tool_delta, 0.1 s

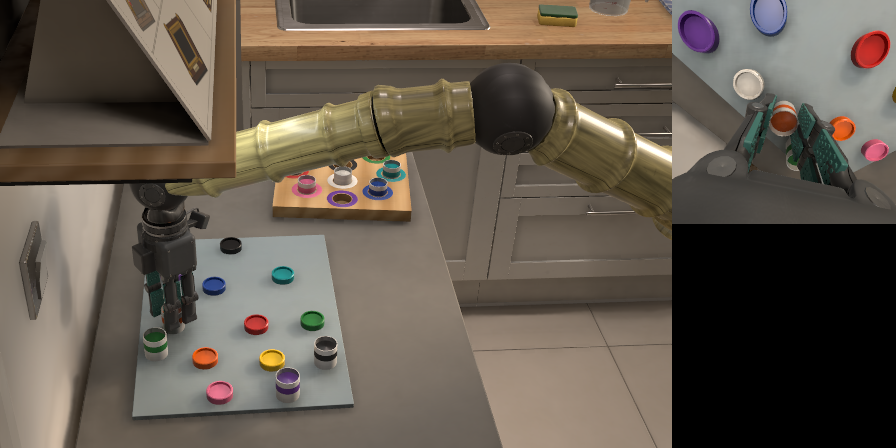R -219 926 1117, 1 100 0, 62 0 -78, 31. Camera 1833, 2 56 83, 100 -3 0

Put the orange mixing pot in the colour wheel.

R503498475500500500469
